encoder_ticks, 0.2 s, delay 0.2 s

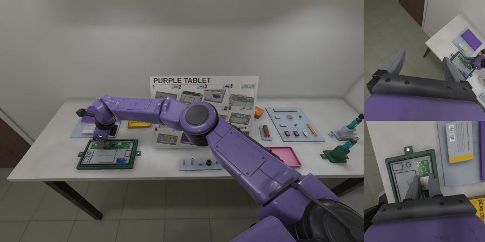R joints 92 -3 69 43 99 64 -42, 648 85 41, 17 37 -91, 91 -42 0, 24. L joints 153 88 66 121 45 116 5, 460 410 353, 62 16 -77, 24 -97 0, 94. Torso joints 683. Base. Head -26 46. Camera 123 -35 601, 63 -30 -72, -43 -90 0
3094,2009,2832,2541,3180,2780,1569,24,3789,3044,2798,3421,2555,3367,2104,94,683,0,0,2048,1755,2569

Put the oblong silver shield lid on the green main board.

3085,2003,2833,2527,3182,2781,1560,34,3789,3044,2798,3421,2555,3367,2104,94,683,0,0,2048,1756,2569
